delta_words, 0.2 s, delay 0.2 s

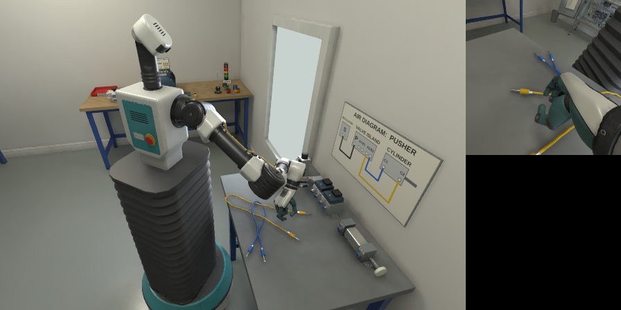R 244 842 754, 24 93 -27, -86 7 -50, 10, tips 17 29 106, 17 65 108, 6 43 74, -10 40 66, -21 39 59. Base. Camera 892, 0 55 83, 100 1 0

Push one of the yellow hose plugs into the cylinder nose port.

R left 16 down 4 near 28 tipnear 4 ccw 15 tipleft 1 close 1t500500500i500500500m500500500r500500499l500500500 B500500500
